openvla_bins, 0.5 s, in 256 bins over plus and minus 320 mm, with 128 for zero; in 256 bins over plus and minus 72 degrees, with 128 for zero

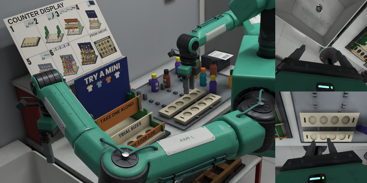R 221 -12 1734, 8 88 46, 56 -43 71, 41. L -227 164 1192, 8 88 46, 32 -46 83, 110. Base. Camera 939, -8 -88 -46

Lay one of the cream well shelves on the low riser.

145 149 145 129 142 135 94 128 128 128 128 128 128 255 128 128 128
